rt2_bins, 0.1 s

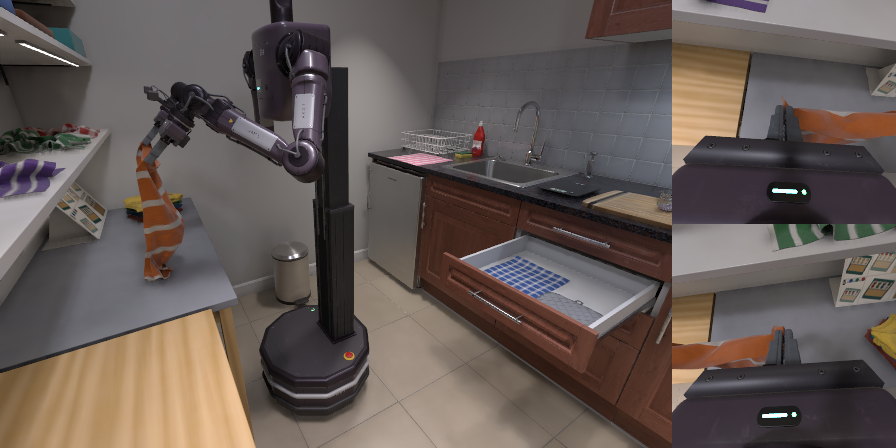R 507 -188 1198, 71 2 -71, -1 -100 -4, 2. L 503 93 1184, 70 -3 -71, -1 -100 4, 2. Base. Camera 486 1117 1356, -44 -81 -39, -87 49 -2

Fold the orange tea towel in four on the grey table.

0 133 131 139 128 128 128 255 133 131 141 128 128 128 254 128 128 128
